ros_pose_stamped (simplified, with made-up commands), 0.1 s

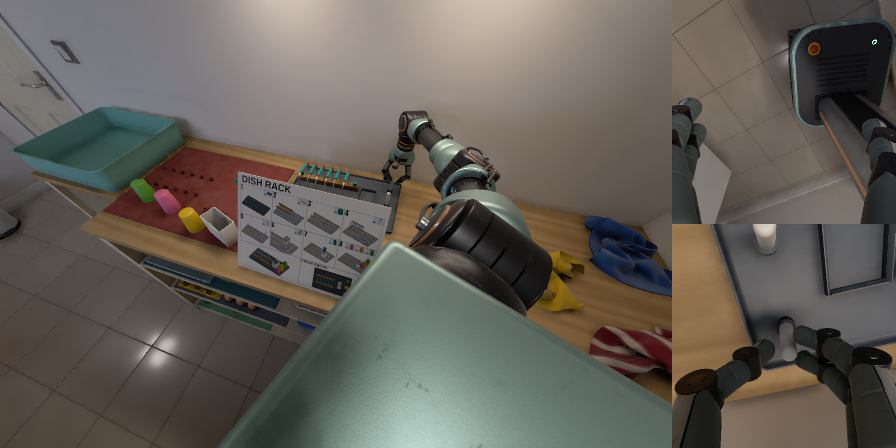R 373 -747 928, 6 2 -100, 97 23 6, 17, tips 0 -17 146, 12 16 147, -12 17 146. L 145 259 788, -5 -4 -100, -16 -99 4, 126, tips 0 75 145, 12 -74 147, -12 -74 147. Base. Head -50 51. Camera 100 -61 1522, 40 -48 -78, -77 -64 0
right_pose: {position: {x: 0.3730, y: -0.7472, z: 0.9277}, orientation: {x: 0.620, y: 0.784, z: 0.026, w: 0.017}}
right_gripper: {position: 0.0166}
right_thumb: {thumb_x: 0.0000, thumb_y: -0.0173, thumb_z: 0.1457}
right_index: {index_x: 0.0115, index_y: 0.0162, index_z: 0.1466}
right_middle: {middle_x: -0.0115, middle_y: 0.0165, middle_z: 0.1462}
left_pose: {position: {x: 0.1452, y: 0.2586, z: 0.7879}, orientation: {x: 0.996, y: -0.078, z: -0.024, w: 0.020}}
left_gripper: {position: 0.1261}
left_thumb: {thumb_x: 0.0000, thumb_y: 0.0751, thumb_z: 0.1454}
left_index: {index_x: 0.0115, index_y: -0.0741, index_z: 0.1465}
left_middle: {middle_x: -0.0115, middle_y: -0.0741, middle_z: 0.1465}
base: {forward: 0.0000, left: 0.0000, turn_left: 0.000}
head: {pan: -0.879, tilt: 0.889}

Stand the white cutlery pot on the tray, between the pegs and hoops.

right_pose: {position: {x: 0.3730, y: -0.7473, z: 0.9325}, orientation: {x: 0.620, y: 0.784, z: 0.026, w: 0.017}}
right_gripper: {position: 0.0181}
right_thumb: {thumb_x: 0.0000, thumb_y: -0.0197, thumb_z: 0.1457}
right_index: {index_x: 0.0115, index_y: 0.0184, index_z: 0.1466}
right_middle: {middle_x: -0.0115, middle_y: 0.0183, middle_z: 0.1462}
left_pose: {position: {x: 0.1451, y: 0.2585, z: 0.7879}, orientation: {x: 0.996, y: -0.078, z: -0.025, w: 0.020}}
base: {forward: 0.0001, left: 0.0001, turn_left: 0.000}
head: {pan: -0.878, tilt: 0.889}
